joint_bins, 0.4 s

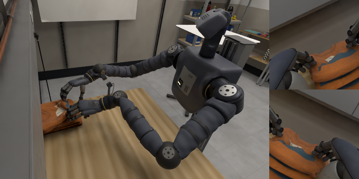R joints 45 31 -36 92 45 -44 20, 689 -118 69, 37 40 -84, 84 25 48, 71, tips 15 3 125, 22 88 126, 4 89 126, -13 90 123, -28 88 110. L joints 60 21 -69 98 2 -72 83, 662 6 70, 50 -20 -84, -86 -14 -48, 71, tips 16 -4 125, 23 -89 126, 3 -90 126, -13 -88 123, -28 -89 109. Torso joints 550. Base. Camera 617 632 637, -28 -78 -55, -96 27 11

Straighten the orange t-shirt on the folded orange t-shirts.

132 129 127 129 133 116 131 207 128 130 129 129 128 128 128 130 128 128 129 128 129 129 128 131 127 132 129 142 122 123 205 128 126 128 127 129 128 128 128 128 127 124 127 128 126 128 128 128 128 128
